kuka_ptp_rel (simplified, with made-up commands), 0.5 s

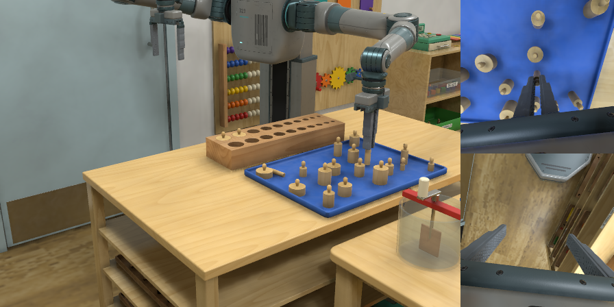R joints 104 32 -85 114 -75 96 -96, 511 -109 1017, 0 0 -100, 0 100 0, 128. L joints 91 83 -98 75 -88 83 -98, 488 737 839, 0 0 -100, -100 1 0, 11. Torso joints 626. Base. Camera 1993 1497 1432, -70 -62 -35, -66 76 -1

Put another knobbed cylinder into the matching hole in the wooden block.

L: PTP_REL {A1 5.16, A2 5.07, A3 5.74, A4 14.81, A5 -1.33, A6 10.66, A7 9.85}
L: GRIP(0.0)
